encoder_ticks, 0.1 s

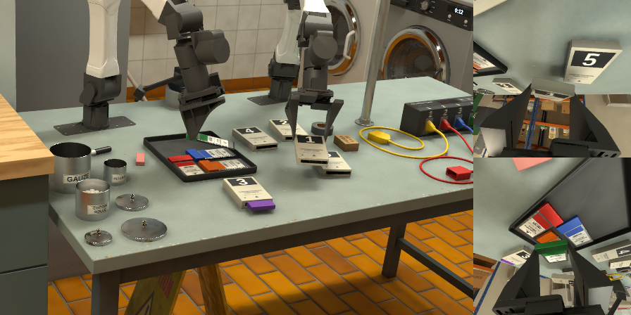R joints 15 -2 115 47 80 -39, 359 -220 82, 27 25 -93, -81 58 -8, 53. L joints 32 28 85 32 88 -3, 478 30 75, 47 -34 -81, 59 81 1, 70. Camera 1700 -1182 714, -71 59 -38, 60 79 10
2214,2030,3358,2586,2959,1605,53,2418,2361,3019,2408,3050,2010,70

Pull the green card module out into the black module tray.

2225,1980,3417,2548,2986,1702,43,2439,2426,2941,2399,3113,2097,60
